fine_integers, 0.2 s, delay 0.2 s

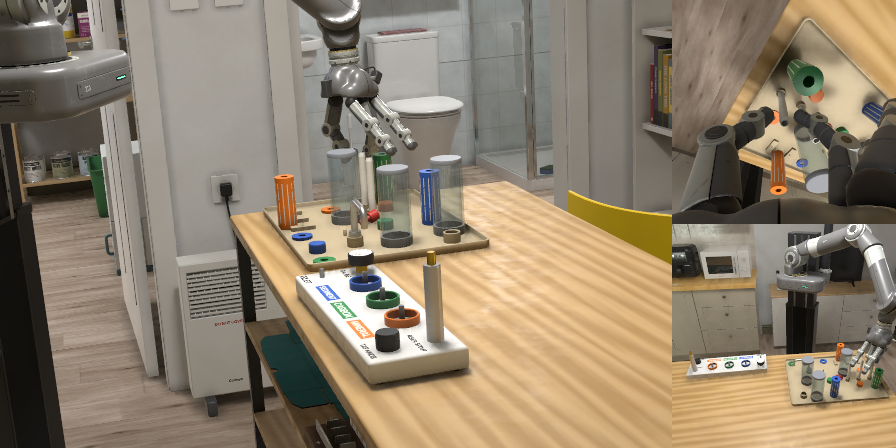R 452 519 114, 5 -3 -100, 86 -51 6, 26, tips 0 -26 176, 30 125 157, 0 24 178, -30 125 156. Base. Camera 951 -1618 534, -24 94 -25, 97 23 -7
45244,51883,11431,26841,15225,459,2635,0,-2583,17582,3034,12458,15689,0,2382,17788,-3035,12515,15645,0,0,0

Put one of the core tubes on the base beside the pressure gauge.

45254,51877,11431,26838,15234,489,1598,0,-2083,17582,3034,12439,15691,0,1825,17793,-3034,12507,15708,-8,0,4
